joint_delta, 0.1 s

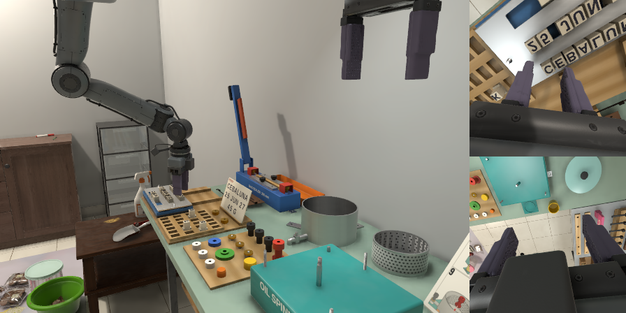R joints -27 118 4 127 -55 5 137, 339 -412 460, 0 0 -100, 0 -100 0, 94. L joints -17 20 -1 84 -36 -63 -3, 274 350 79, -2 7 -100, 67 74 3, 40. Torso joints 733. Base. Camera -26 -740 455, 41 88 -23, 90 -43 -2

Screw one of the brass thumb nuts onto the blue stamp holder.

R500500500500500500500500 L539434497483576456577500 B500500500
